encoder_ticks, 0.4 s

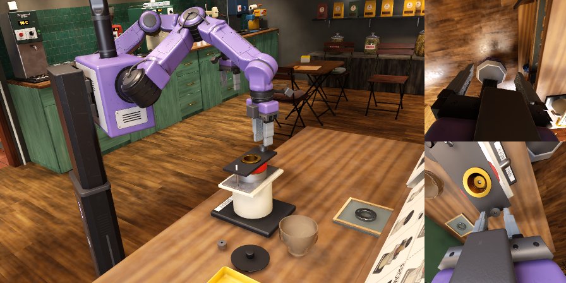R joints 127 -14 -69 117 82 -78 112, 330 -516 226, 0 0 -100, 0 100 0, 37. L joints 130 -7 29 64 5 -82 55, 586 36 254, 0 0 -100, 0 -100 0, 94. Torso joints 774. Base. Camera -288 -1295 633, 46 81 -38, 85 -52 -8
3494,1887,1261,3384,2986,1157,3325,37,3530,1964,2376,2773,2107,1113,2672,94,774,0,0,2048

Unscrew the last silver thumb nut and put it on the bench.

3475,1902,1286,3391,3004,1195,3298,37,3530,1965,2376,2774,2107,1113,2671,94,774,0,0,2048
